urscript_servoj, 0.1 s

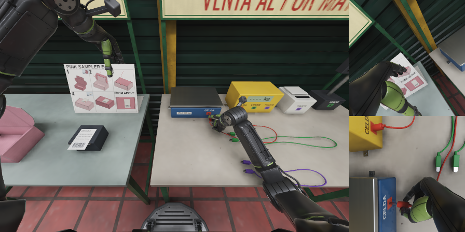R joints 28 28 -21 106 25 -90 153, 567 -215 848, 73 50 -47, -8 -61 -79, 4, tips 15 33 125, 16 60 126, 6 44 67, -10 41 60, -21 41 54. L joints 103 43 -66 90 73 -97 43, 545 221 1159, 0 0 -100, -100 0 0, 96, tips 15 12 123, 21 -106 124, 4 -106 125, -13 -107 122, -28 -104 102. Torso joints 371. Base. Camera 104 0 1341, 70 0 -71, 0 -100 0
servoj([0.4808, 0.4813, -0.3638, 1.8558, 0.4425, -1.5738, 2.6745]) # right
rq_move(246) # right
set_thumb([0.015, 0.033, 0.125]) # right
set_index([0.016, 0.060, 0.126]) # right
set_middle([0.006, 0.044, 0.067]) # right
set_ring([-0.010, 0.041, 0.060]) # right
set_little([-0.021, 0.041, 0.054]) # right
servoj([1.8055, 0.7448, -1.1507, 1.5788, 1.2714, -1.7005, 0.7512]) # left
rq_move(0) # left
set_thumb([0.015, 0.012, 0.123]) # left
set_index([0.021, -0.106, 0.124]) # left
set_middle([0.004, -0.106, 0.125]) # left
set_ring([-0.013, -0.107, 0.122]) # left
set_little([-0.028, -0.104, 0.102]) # left
set_torso([0.371])
set_base([0.000, 0.000, 0.0000])

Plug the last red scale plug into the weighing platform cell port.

servoj([0.4925, 0.4761, -0.3662, 1.8389, 0.4443, -1.5749, 2.6695]) # right
rq_move(255) # right
set_thumb([0.016, 0.046, 0.121]) # right
set_index([0.018, 0.047, 0.122]) # right
set_ring([-0.010, 0.042, 0.059]) # right
set_base([0.000, 0.000, 0.0001])
